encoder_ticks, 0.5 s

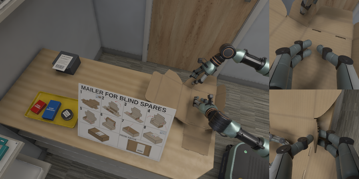R joints 54 -2 44 29 -73 70, 750 -99 51, 39 49 -78, 41 -85 -33, 6, tips 0 -10 144, 12 14 146, -12 12 145. L joints 37 -10 61 38 -71 25, 680 -15 25, 36 -72 -60, -90 -43 -3, 10, tips 0 14 145, 12 -13 146, -12 -13 146. Torso joints 653. Base. Camera 806 591 905, 22 -49 -84, -90 -43 1
2660,2021,2550,2375,1216,2841,6,0,-10,144,12,14,146,-12,12,145,2467,1936,2742,2485,1245,2327,10,0,14,145,12,-13,146,-12,-13,146,653,0,0,2048

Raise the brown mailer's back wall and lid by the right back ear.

2702,2020,2469,2379,1251,2866,0,0,3,138,12,4,142,-12,2,142,2477,1940,2681,2489,1263,2314,23,0,15,146,12,-13,146,-12,-38,153,651,0,0,2048
